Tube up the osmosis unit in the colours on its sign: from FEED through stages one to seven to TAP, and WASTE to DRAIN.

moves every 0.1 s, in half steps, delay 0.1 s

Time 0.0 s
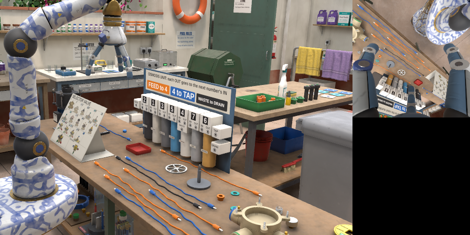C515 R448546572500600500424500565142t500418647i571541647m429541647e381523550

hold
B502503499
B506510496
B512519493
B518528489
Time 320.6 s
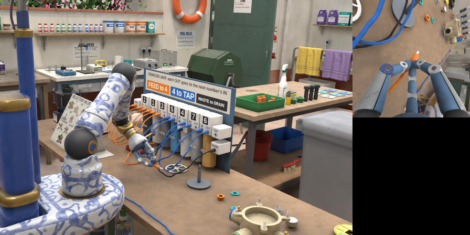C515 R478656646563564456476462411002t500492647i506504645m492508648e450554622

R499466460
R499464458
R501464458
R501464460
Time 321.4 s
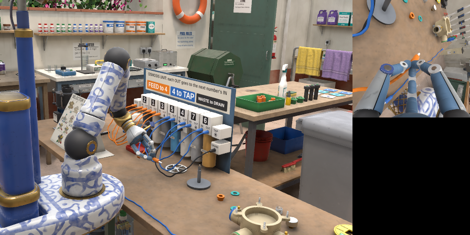C515 R478641629563564456476462411002t500492647i506504645m492508648e445538605

R499468462
R501468464
R500474470
R500482478
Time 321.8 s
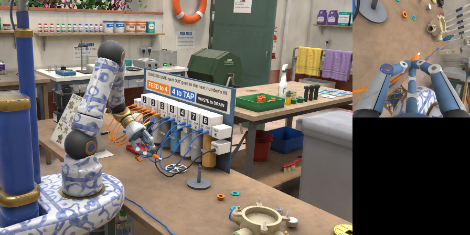C515 R478635622563564456476462411002t500492647i506504645m492508648e441533596

R501490488
hold
hold
hold
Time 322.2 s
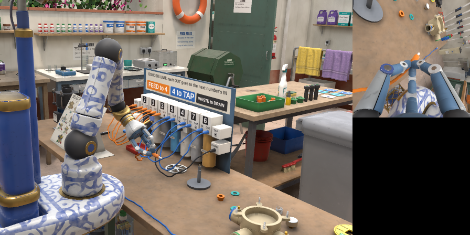C515 R478633620563564456476462411002t500492647i506504645m492508648e440532594

R503498488
R508496477
R512494467
R515494461
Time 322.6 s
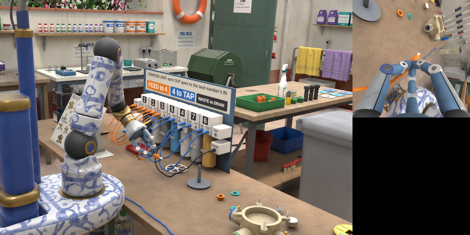C515 R479633616563564456476462411002t500492647i506504645m492508648e439530591

R515494459
R515494457
R515494459
R513494461
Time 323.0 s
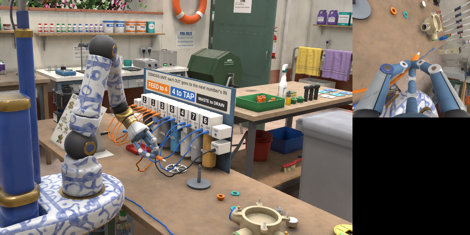C515 R483632607563564456476462411002t500492647i506504645m492508648e436528585

R510494467
R508496475
R505498486
hold
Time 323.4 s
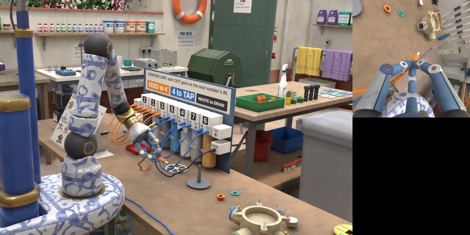C515 R485631602563564456476462411002t500492647i506504645m492508648e434526581

hold
hold
hold
R509486489
